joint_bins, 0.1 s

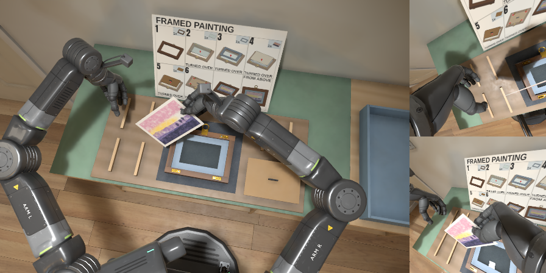R joints 111 28 -79 91 -85 60 -98, 545 55 226, -25 70 -67, 96 10 -26, 0, tips 16 40 123, 22 50 125, 4 49 124, -13 46 121, -27 49 109. L joints 119 42 -93 70 104 -101 42, 544 265 172, -58 -20 -79, -79 -13 60, 56, tips 15 -11 124, 21 -82 125, 4 -82 125, -13 -82 121, -27 -84 109. Torso joints 177. Base. Camera 199 -82 1012, 33 8 -94, 18 -98 -2

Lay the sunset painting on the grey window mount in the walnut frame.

127 138 133 138 126 124 102 0 128 128 128 128 128 128 128 128 128 128 128 128 128 128 128 127 127 133 131 131 128 103 148 128 128 128 128 128 128 128 128 128 128 128 128 128 128 128 128 128 128 128
